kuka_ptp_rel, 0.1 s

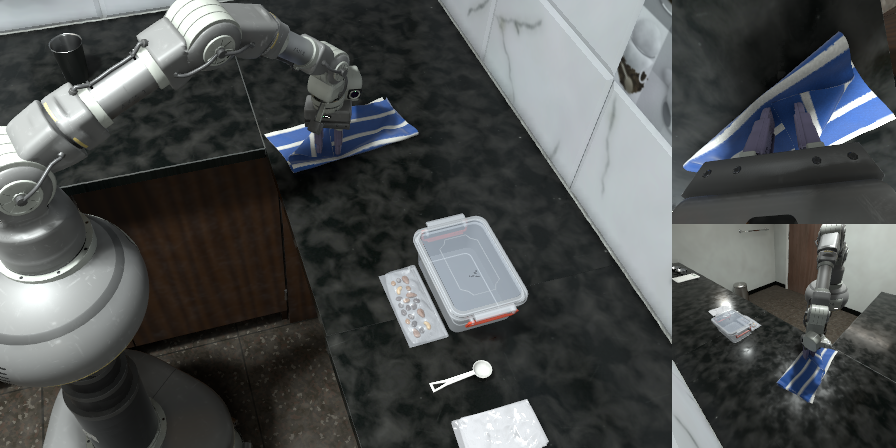R joints 29 65 11 70 -15 46 -37, 597 -241 15, 1 -2 -100, -39 92 -2, 30. Torso joints 174. Camera -371 -772 1082, 56 30 -77, 48 -88 1

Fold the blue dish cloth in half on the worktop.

GRIP(24.4)
